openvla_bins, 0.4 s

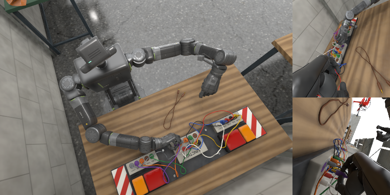R 202 291 800, 79 59 16, 55 -80 24, 1, tips 18 36 105, 19 57 107, 6 45 62, -11 43 55, -22 42 51. L 322 -38 778, 3 31 95, 37 -89 28, 15, tips 17 -25 106, 17 -68 108, 6 -43 75, -10 -40 66, -21 -39 60. Base. Camera 1781, -4 -31 -95

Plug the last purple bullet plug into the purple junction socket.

128 128 128 128 128 128 0 127 122 132 126 133 133 128 128 128 128 128 128 128 128 128 128 128 128 128 128 128 41 128 128 128 128 128 128 128 128 128 128 128 128 128 128 128 128 128 128
